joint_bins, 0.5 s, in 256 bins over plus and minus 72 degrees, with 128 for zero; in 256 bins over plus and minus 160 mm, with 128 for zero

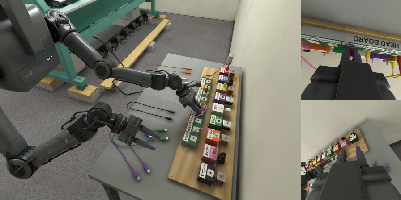R joints 24 18 -18 111 -5 -69 58, 661 -201 200, 89 0 -45, -22 -88 -43, 33. L joints 52 -17 17 43 18 -45 146, 828 138 55, 71 -10 -69, 15 99 1, 15. Torso joints 388. Base. Camera 732 -534 734, -17 70 -69, 97 24 0

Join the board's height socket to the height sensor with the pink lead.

129 128 128 127 128 129 128 89 129 129 125 132 125 126 132 0 129 128 128 128
